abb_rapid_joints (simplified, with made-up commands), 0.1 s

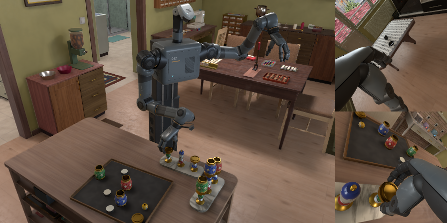R joints -8 4 -25 108 -36 -109 102, 402 -250 102, 0 0 -100, 3 -100 0, 50, tips 16 13 124, 26 79 125, 6 79 124, -13 42 57. L joints 0 77 47 120 85 -103 20, 422 462 555, 0 0 -100, -100 0 0, 96, tips 17 13 122, 29 -106 123, 6 -107 125, -18 -107 121. Torso joints 785. Camera 1442 -857 1020, -76 43 -49, 49 87 2
T_ROB_R: MoveAbsJ [-8.5,4.0,-24.9,107.8,-36.1,-109.4,101.5], v10, fine, tool0;
T_ROB_R: g_MoveTo 49.9;
T_ROB_R: Set_thumb [15.7,12.6,123.6];
T_ROB_R: Set_index [26.5,79.0,124.6];
T_ROB_R: Set_middle [5.6,79.1,124.5];
T_ROB_R: Set_ring [-13.5,42.3,57.1];
T_ROB_L: MoveAbsJ [-0.3,76.5,47.3,120.2,85.3,-103.3,20.4], v10, fine, tool0;
T_ROB_L: g_MoveTo 96.0;
T_ROB_L: Set_thumb [16.8,12.6,122.0];
T_ROB_L: Set_index [29.1,-106.0,123.5];
T_ROB_L: Set_middle [5.6,-106.9,124.6];
T_ROB_L: Set_ring [-18.0,-107.0,121.0];
Set_torso [785.0];

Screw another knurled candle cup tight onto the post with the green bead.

T_ROB_R: MoveAbsJ [-11.3,9.6,-27.9,112.3,-33.5,-103.9,95.1], v300, fine, tool0;
T_ROB_R: g_MoveTo 52.6;
T_ROB_R: Set_thumb [15.7,11.6,123.6];
T_ROB_R: Set_index [26.4,80.4,124.7];
T_ROB_R: Set_middle [5.6,82.1,124.5];
T_ROB_R: Set_ring [-13.3,42.0,57.3];
T_ROB_L: MoveAbsJ [-0.3,76.5,47.4,120.4,85.3,-103.4,20.6], v10, fine, tool0;
